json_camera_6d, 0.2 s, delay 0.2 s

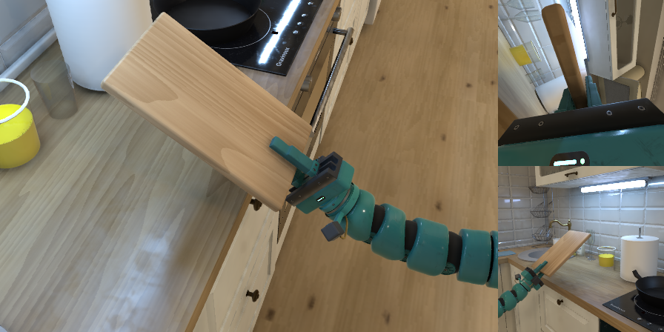R 38 -26 809, -79 -57 -22, 53 -44 -73, 18. Camera 688, 0 -68 -73
{"arm": {"position": [0.038, -0.026, 0.809], "rotation": [-0.321, 0.692, -0.646, 0.526, -0.437, -0.730], "gripper": 0.018}}

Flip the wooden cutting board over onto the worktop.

{"arm": {"position": [0.058, -0.071, 0.781], "rotation": [-0.326, 0.694, -0.642, 0.733, -0.243, -0.635], "gripper": 0.000}}
